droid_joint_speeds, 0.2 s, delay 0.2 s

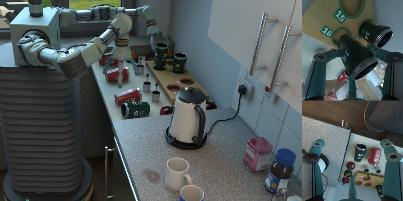R joints 106 56 -82 108 -125 136 95, 439 -299 1124, 0 0 -100, 0 100 0, 142, tips 0 -82 147, 71 41 147, -71 41 147. L joints 80 47 -70 64 -104 86 -9, 661 315 1004, 31 -47 -82, 95 14 28, 74, tips 0 52 146, 25 -16 145, -45 -27 147. Torso joints 380. Base. Camera 458 -1685 1827, 8 86 -51, 100 -5 6

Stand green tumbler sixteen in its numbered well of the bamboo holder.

[0.00, 0.00, 0.00, 0.00, 0.00, 0.00, 0.00, 0.00, 0.000, 0.000, 0.000, 0.000, 0.000, 0.000, 0.000, 0.000, 0.000, -0.18, -0.01, 0.03, -0.02, 0.03, -0.17, -0.02, 0.59, 0.000, 0.000, 0.000, 0.000, 0.000, 0.000, 0.000, 0.000, 0.000, 0.000, 0.000, 0.000, 0.00]
